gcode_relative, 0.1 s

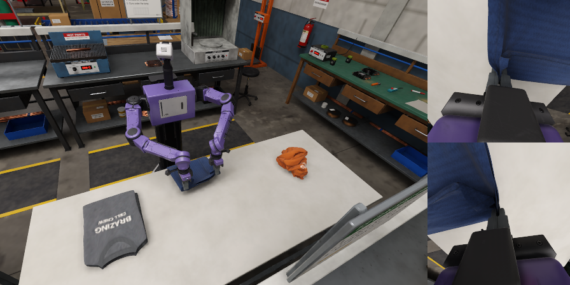R 661 -106 906, 17 0 -99, 99 0 17, 4. L 632 110 907, 17 0 -98, -98 0 -17, 8. Base. Camera 1339 -326 1909, -65 36 -67, 43 90 7

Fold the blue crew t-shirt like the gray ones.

T1 G91 G1 X0.0 Y0.0 Z0.0 A0.0 B0.0 C0.0 S0.0
T2 G91 G1 X0.0 Y0.0 Z0.0 A0.0 B0.0 C0.0 S7.3
